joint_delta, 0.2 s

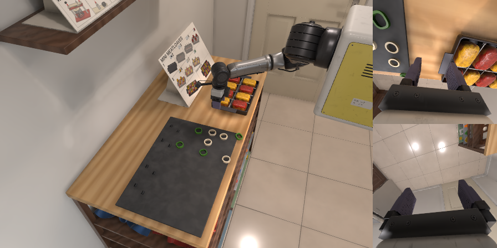R joints 104 8 -89 65 -79 98 -121, 598 5 520, 0 0 -100, 0 100 0, 94. L joints 55 3 117 114 133 85 -32, 164 552 101, 1 1 -100, 100 9 1, 56. Torso joints 632. Base. Camera -783 179 992, 60 36 -72, 47 -88 -5

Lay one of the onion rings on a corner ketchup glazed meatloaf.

L459518537537541537435500 B500500500
